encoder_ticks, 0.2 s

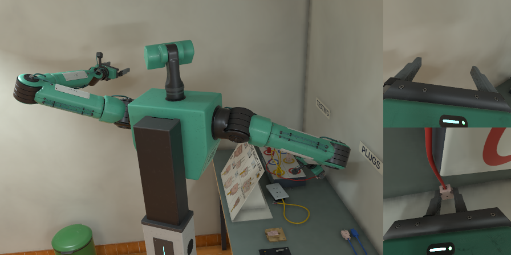R joints 39 63 -72 90 22 -51 -76, 600 -523 45, 52 -33 -79, 70 69 18, 27. L joints 55 137 -52 138 -26 -9 -51, 422 498 636, 100 -3 -7, -5 -97 -22, 110. Torso joints 761. Base. Camera -1217 -631 1165, 83 37 -42, 38 -92 -7
2488,2766,1228,3075,2295,1468,1184,27,2671,3607,1454,3623,1756,1947,1468,110,761,0,0,2048

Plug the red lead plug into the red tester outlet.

2437,2805,1292,3134,2282,1512,1374,0,2669,3606,1454,3623,1756,1946,1468,110,761,0,0,2048
